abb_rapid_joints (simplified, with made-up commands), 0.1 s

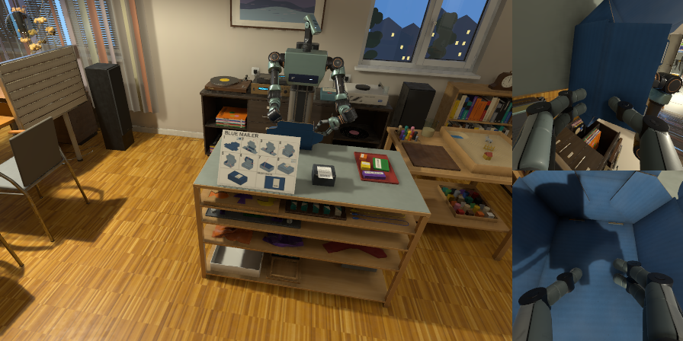R joints 42 -8 52 35 -87 -2, 624 -2 822, 3 67 -75, 99 9 12, 44, tips 0 -31 145, 12 30 147, -12 30 146. L joints 29 14 76 70 -96 108, 580 150 897, 10 -83 -55, 13 -54 83, 31, tips 0 25 146, 12 -24 146, -12 -24 146. Torso joints 676. Base. Camera 2497 37 1754, -83 -13 -54, -18 98 3
T_ROB_R: MoveAbsJ [41.6,-8.4,51.5,35.1,-87.4,-1.9], v10, fine, tool0;
T_ROB_R: g_MoveTo 44.2;
T_ROB_R: Set_thumb [0.0,-31.2,145.1];
T_ROB_R: Set_index [11.5,30.2,147.1];
T_ROB_R: Set_middle [-11.5,29.9,146.2];
T_ROB_L: MoveAbsJ [29.1,14.4,76.2,69.9,-96.1,108.5], v10, fine, tool0;
T_ROB_L: g_MoveTo 31.2;
T_ROB_L: Set_thumb [0.0,24.5,146.0];
T_ROB_L: Set_index [11.5,-23.9,146.2];
T_ROB_L: Set_middle [-11.5,-23.7,146.2];
Set_torso [675.5];
Set_base [0.0,0.0,0.0];

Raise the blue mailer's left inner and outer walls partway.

T_ROB_R: MoveAbsJ [41.6,-8.4,49.1,34.5,-85.8,-2.8], v150, fine, tool0;
T_ROB_R: g_MoveTo 47.4;
T_ROB_R: Set_thumb [0.0,-32.1,147.0];
T_ROB_R: Set_index [11.5,29.9,147.0];
T_ROB_R: Set_middle [-11.5,34.6,147.8];
T_ROB_L: MoveAbsJ [27.9,16.5,76.7,73.0,-94.8,115.6], v150, fine, tool0;
T_ROB_L: g_MoveTo 32.5;
T_ROB_L: Set_thumb [0.0,25.1,145.8];
T_ROB_L: Set_index [11.5,-24.2,146.2];
T_ROB_L: Set_middle [-11.5,-24.0,146.3];
Set_torso [674.6];
Set_base [-0.2,-0.1,0.0];
